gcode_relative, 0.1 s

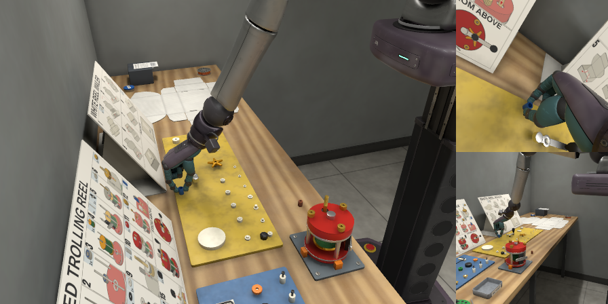R 659 -3 34, 0 0 -100, 100 0 0, 2, tips 15 35 125, 16 59 126, 7 44 65, -10 41 58, -22 41 53. Base. Camera 629 773 614, -11 -84 -53, -99 15 -3

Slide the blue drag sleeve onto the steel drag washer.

G91 G1 X-4.1 Y2.6 Z10.9 A0.0 B0.0 C0.5 S0.0
